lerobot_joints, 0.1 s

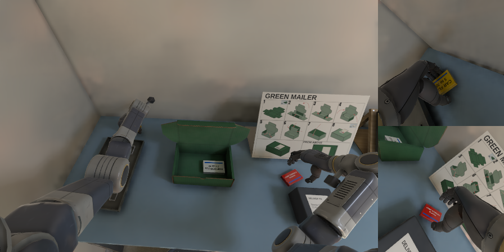R joints 33 23 15 85 30 -97 -70, 444 -404 882, 0 0 -100, 88 48 0, 66, tips 15 6 124, 21 87 126, 4 87 125, -13 88 122, -27 88 109. L joints 6 52 -11 26 -27 -64 74, 670 330 815, 0 0 -100, -45 -89 0, 64, tips 15 -6 125, 21 -86 126, 4 -84 125, -12 -84 121, -26 -83 111. Torso joints 645. Base. Camera 112 4 1503, 65 4 -76, 6 -100 0
{"right_j1.pos": 32.8, "right_j2.pos": 22.9, "right_j3.pos": 15.4, "right_j4.pos": 85.4, "right_j5.pos": 30.2, "right_j6.pos": -96.6, "right_j7.pos": -69.7, "right_grip.pos": 69, "right_thumb_x.pos": 14.8, "right_thumb_y.pos": 6.4, "right_thumb_z.pos": 124.3, "right_index_x.pos": 21.0, "right_index_y.pos": 87.3, "right_index_z.pos": 125.7, "right_middle_x.pos": 3.8, "right_middle_y.pos": 87.2, "right_middle_z.pos": 125.1, "right_ring_x.pos": -13.0, "right_ring_y.pos": 87.8, "right_ring_z.pos": 121.9, "right_little_x.pos": -26.7, "right_little_y.pos": 88.3, "right_little_z.pos": 109.4, "left_j1.pos": 5.7, "left_j2.pos": 52.3, "left_j3.pos": -10.9, "left_j4.pos": 26.2, "left_j5.pos": -27.3, "left_j6.pos": -63.8, "left_j7.pos": 74.5, "left_grip.pos": 66, "left_thumb_x.pos": 15.2, "left_thumb_y.pos": -6.2, "left_thumb_z.pos": 124.8, "left_index_x.pos": 21.0, "left_index_y.pos": -85.6, "left_index_z.pos": 125.7, "left_middle_x.pos": 4.3, "left_middle_y.pos": -84.0, "left_middle_z.pos": 125.4, "left_ring_x.pos": -12.3, "left_ring_y.pos": -83.8, "left_ring_z.pos": 121.3, "left_little_x.pos": -26.5, "left_little_y.pos": -82.8, "left_little_z.pos": 110.9, "t1.pos": 644.7, "forward.pos": 0.0, "left.pos": 0.0, "turn_left.pos": 0.0}

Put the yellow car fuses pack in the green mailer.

{"right_j1.pos": 32.8, "right_j2.pos": 22.9, "right_j3.pos": 15.4, "right_j4.pos": 85.4, "right_j5.pos": 30.2, "right_j6.pos": -96.6, "right_j7.pos": -69.7, "right_grip.pos": 69, "right_thumb_x.pos": 14.9, "right_thumb_y.pos": 6.3, "right_thumb_z.pos": 124.3, "right_index_x.pos": 21.0, "right_index_y.pos": 87.5, "right_index_z.pos": 125.7, "right_middle_x.pos": 3.8, "right_middle_y.pos": 87.4, "right_middle_z.pos": 125.1, "right_ring_x.pos": -12.9, "right_ring_y.pos": 88.0, "right_ring_z.pos": 121.9, "right_little_x.pos": -27.0, "right_little_y.pos": 89.9, "right_little_z.pos": 109.4, "left_j1.pos": 5.6, "left_j2.pos": 52.5, "left_j3.pos": -11.0, "left_j4.pos": 26.0, "left_j5.pos": -27.4, "left_j6.pos": -63.7, "left_j7.pos": 74.6, "left_grip.pos": 60, "left_thumb_x.pos": 15.2, "left_thumb_y.pos": -9.2, "left_thumb_z.pos": 124.8, "left_index_x.pos": 21.0, "left_index_y.pos": -81.6, "left_index_z.pos": 125.7, "left_middle_x.pos": 4.3, "left_middle_y.pos": -79.0, "left_middle_z.pos": 125.3, "left_ring_x.pos": -12.3, "left_ring_y.pos": -78.8, "left_ring_z.pos": 121.3, "left_little_x.pos": -27.0, "left_little_y.pos": -86.5, "left_little_z.pos": 109.4, "t1.pos": 644.7, "forward.pos": -0.2, "left.pos": -0.2, "turn_left.pos": 0.0}
